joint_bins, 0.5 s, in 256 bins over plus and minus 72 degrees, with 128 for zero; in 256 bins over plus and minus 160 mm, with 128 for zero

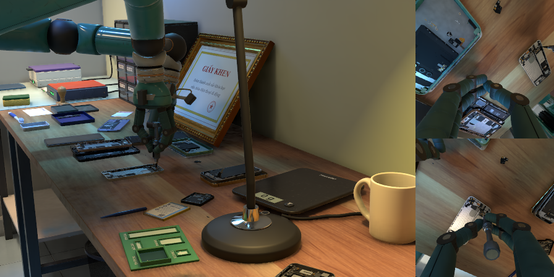R joints 133 50 -115 100 108 -59 121, 508 -94 63, 1 0 -100, 60 -80 1, 3, tips 0 -10 145, 12 9 146, -12 13 145. L joints 105 33 -73 58 -79 91 -91, 563 42 38, -28 -12 -95, -70 -65 29, 0, tips 0 6 145, 12 -4 146, -12 -3 146. Torso joints 382. Base. Camera 71 -1256 391, 43 87 -25, 89 -45 -2

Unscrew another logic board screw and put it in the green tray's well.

123 131 137 130 122 122 35 0 128 128 128 128 128 128 128 128 128 128 128 128 128 128 128 128 0 128 128 128 128 128 128 128 128 128 127 128 128 128
